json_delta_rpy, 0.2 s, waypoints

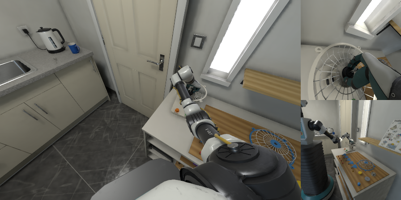R 475 -580 136, 1 0 -100, -17 -99 -1, 34, tips 18 22 124, 24 70 125, 7 73 125, -10 43 56, -22 42 51. Base. Head -26 47. Camera 73 -39 705, 60 -30 -74, -44 -90 1

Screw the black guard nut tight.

{"arm": {"position": {"x": -3.0, "y": 0.8, "z": -1.5}, "rotation": {"roll": -0.3, "pitch": 0.7, "yaw": -22.5}, "grip": 0.20, "thumb": {"thumb_x": -3.2, "thumb_y": 17.3, "thumb_z": -4.0}, "index": {"index_x": -2.0, "index_y": -8.2, "index_z": -1.9}, "middle": {"middle_x": -0.5, "middle_y": -8.9, "middle_z": -2.6}, "ring": {"ring_x": -0.1, "ring_y": 0.3, "ring_z": -0.3}, "little": {"little_x": 0.4, "little_y": 0.0, "little_z": 0.0}}, "base": {"forward": -0.2, "left": -0.1, "turn_left": 0.0}}
